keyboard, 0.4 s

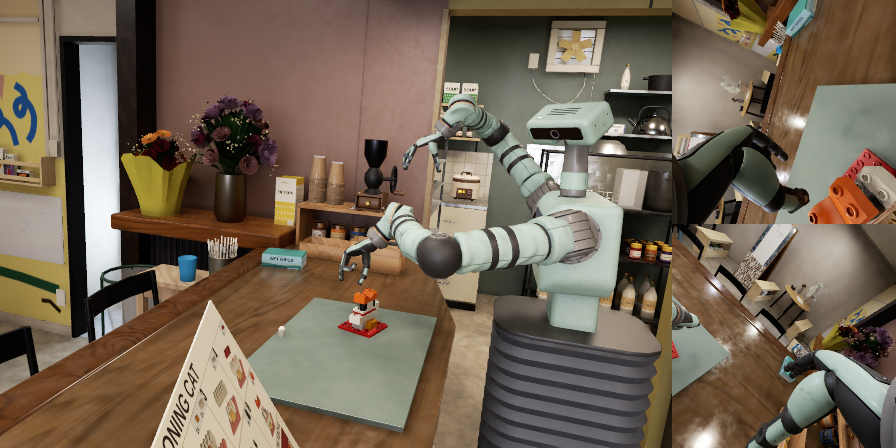R 265 106 1495, 0 100 0, -95 0 30, 81, tips 13 -10 103, 18 89 104, 3 90 105. L 64 390 1259, -19 92 -34, 87 0 -49, 27, tips 13 -12 104, 13 -66 105, 5 -37 62. Base. Camera 526, 1 19 98, 100 -6 0

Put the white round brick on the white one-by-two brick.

R> s1 L> a97 f16 s50 i6 q5 l3
